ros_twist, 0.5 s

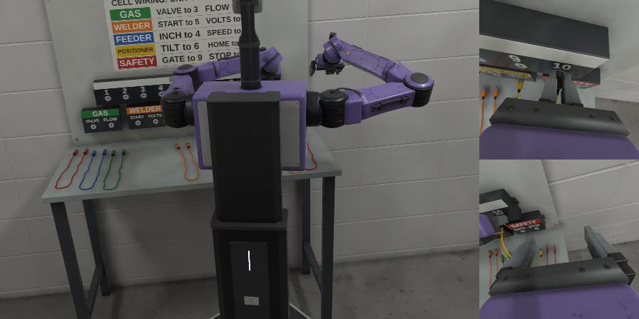R 556 -224 1108, 79 18 -59, 23 -97 0, 94. L 650 14 1032, 70 16 -69, 23 -97 1, 15. Base. Camera -1446 -211 1628, 90 16 -41, 15 -99 -6

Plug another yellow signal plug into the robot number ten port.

right_twist: {linear: {x: 0.000, y: 0.000, z: 0.000}, angular: {x: 0.00, y: 0.00, z: 0.00}}
right_gripper: {position: 0.094}
left_twist: {linear: {x: 0.001, y: 0.000, z: 0.001}, angular: {x: 0.00, y: -0.01, z: 0.00}}
left_gripper: {position: 0.030}
cmd_vel: {linear: {x: 0.000, y: 0.000}, angular: {z: 0.000}}
